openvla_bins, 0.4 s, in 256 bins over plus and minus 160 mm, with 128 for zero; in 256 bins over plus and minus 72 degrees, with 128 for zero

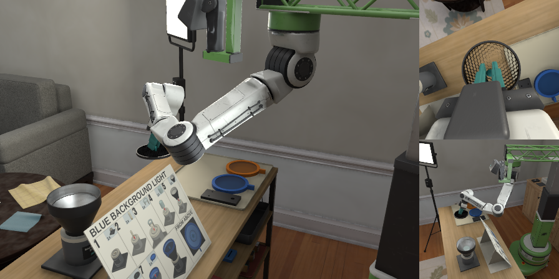R -208 20 1498, -36 76 54, 56 -29 78, 15. Base. Camera 1608, 1 -93 -36

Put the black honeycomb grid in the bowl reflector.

92 138 60 128 120 125 0 128 128 128
